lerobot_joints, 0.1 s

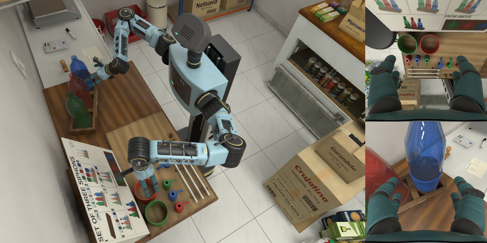R joints 113 72 -121 139 -142 100 21, 454 -357 156, 57 -57 -59, -71 -70 -1, 107, tips 18 -62 131, 19 62 131, -19 62 131, -19 -62 131. L joints 143 57 -126 89 116 -101 116, 465 347 289, 0 0 -100, 0 -100 0, 112, tips 19 66 131, 19 -66 131, -19 -66 131, -19 66 131. Torso joints 686. Base. Camera 544 660 1165, -31 -44 -84, -87 49 7
{"right_j1.pos": 113.5, "right_j2.pos": 72.1, "right_j3.pos": -120.7, "right_j4.pos": 138.9, "right_j5.pos": -141.9, "right_j6.pos": 99.5, "right_j7.pos": 21.3, "right_grip.pos": 96, "right_thumb_x.pos": 18.5, "right_thumb_y.pos": -61.7, "right_thumb_z.pos": 131.0, "right_index_x.pos": 18.6, "right_index_y.pos": 61.7, "right_index_z.pos": 131.1, "right_middle_x.pos": -18.6, "right_middle_y.pos": 61.7, "right_middle_z.pos": 131.0, "right_ring_x.pos": -18.6, "right_ring_y.pos": -61.8, "right_ring_z.pos": 131.1, "left_j1.pos": 143.1, "left_j2.pos": 56.7, "left_j3.pos": -126.2, "left_j4.pos": 88.9, "left_j5.pos": 116.4, "left_j6.pos": -101.1, "left_j7.pos": 115.8, "left_grip.pos": 100, "left_thumb_x.pos": 18.6, "left_thumb_y.pos": 66.1, "left_thumb_z.pos": 131.0, "left_index_x.pos": 18.6, "left_index_y.pos": -66.1, "left_index_z.pos": 131.0, "left_middle_x.pos": -18.6, "left_middle_y.pos": -66.1, "left_middle_z.pos": 131.0, "left_ring_x.pos": -18.6, "left_ring_y.pos": 66.1, "left_ring_z.pos": 131.0, "t1.pos": 686.3, "forward.pos": 0.0, "left.pos": 0.0, "turn_left.pos": 0.0}

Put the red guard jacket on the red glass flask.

{"right_j1.pos": 119.6, "right_j2.pos": 73.4, "right_j3.pos": -114.5, "right_j4.pos": 140.1, "right_j5.pos": -133.1, "right_j6.pos": 104.0, "right_j7.pos": 15.3, "right_grip.pos": 97, "right_thumb_x.pos": 18.4, "right_thumb_y.pos": -62.2, "right_thumb_z.pos": 130.8, "right_index_x.pos": 18.6, "right_index_y.pos": 61.7, "right_index_z.pos": 131.2, "right_middle_x.pos": -18.6, "right_middle_y.pos": 61.2, "right_middle_z.pos": 131.1, "right_ring_x.pos": -18.6, "right_ring_y.pos": -62.4, "right_ring_z.pos": 131.0, "left_j1.pos": 143.1, "left_j2.pos": 56.7, "left_j3.pos": -126.2, "left_j4.pos": 88.9, "left_j5.pos": 116.4, "left_j6.pos": -101.1, "left_j7.pos": 115.8, "left_grip.pos": 100, "left_thumb_x.pos": 18.6, "left_thumb_y.pos": 66.1, "left_thumb_z.pos": 131.0, "left_index_x.pos": 18.6, "left_index_y.pos": -66.1, "left_index_z.pos": 131.0, "left_middle_x.pos": -18.6, "left_middle_y.pos": -66.1, "left_middle_z.pos": 131.0, "left_ring_x.pos": -18.6, "left_ring_y.pos": 66.1, "left_ring_z.pos": 131.0, "t1.pos": 686.3, "forward.pos": -0.2, "left.pos": -0.2, "turn_left.pos": 0.0}
